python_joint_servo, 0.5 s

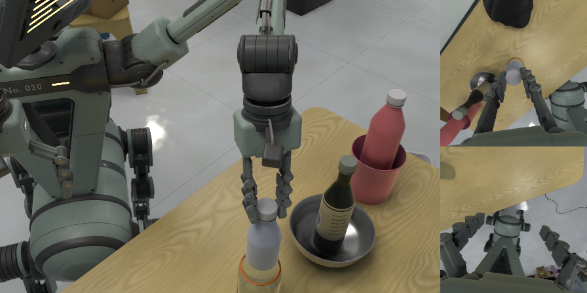R joints 135 15 -102 81 -48 98 -115, 481 10 1053, 0 0 -100, 0 -100 0, 116. L joints -18 133 28 92 126 -81 21, 543 362 1015, 21 0 -98, 0 -100 0, 32. Torso joints 242. Camera 968 192 1573, -71 16 -69, 22 97 0
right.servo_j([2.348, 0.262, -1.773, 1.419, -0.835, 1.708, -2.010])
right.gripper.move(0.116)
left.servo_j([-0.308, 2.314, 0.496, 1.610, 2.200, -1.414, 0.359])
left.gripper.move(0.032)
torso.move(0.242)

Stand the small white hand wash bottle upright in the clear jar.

left.servo_j([-0.353, 2.254, 0.446, 1.721, 2.124, -1.288, 0.408])
left.gripper.move(0.023)
